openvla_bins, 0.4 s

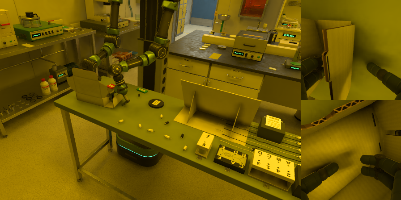R -378 -18 1417, 29 93 23, 69 -4 -72, 38, tips 0 -31 132, 12 25 131, -12 24 131. L -220 22 1376, -26 81 52, 89 42 -20, 55, tips 0 37 133, 12 -35 134, -12 -35 134. Base. Camera 1608, 4 -85 -52

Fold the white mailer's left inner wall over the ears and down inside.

121 136 141 128 128 128 80 128 131 128 128 128 128 128 128 128 122 123 129 135 120 139 118 128 128 128 128 128 128 128 128 128 128 128 128
